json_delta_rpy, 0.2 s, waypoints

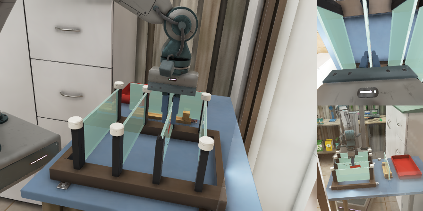R 514 259 119, -1 0 -100, -95 -32 1, 11. Camera 742 -251 375, -42 83 -37, 87 48 8

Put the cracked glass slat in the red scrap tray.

{"arm": {"position": {"x": 0.5, "y": 0.4, "z": 12.9}, "rotation": {"roll": 0.0, "pitch": 0.2, "yaw": 0.4}, "grip": 0.00}}
